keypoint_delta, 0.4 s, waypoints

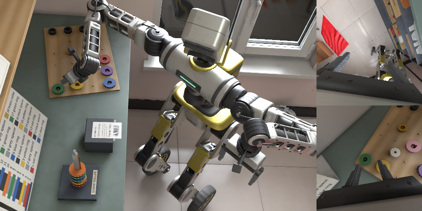R -266 1217 1075, -51 79 35, 57 0 82, 49. L 346 1038 578, 0 100 0, -72 0 69, 110. Base. Camera 1323, 7 78 62, 100 -9 0

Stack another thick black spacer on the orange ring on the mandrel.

R431519620515492562550491528 L500500500 B500500500
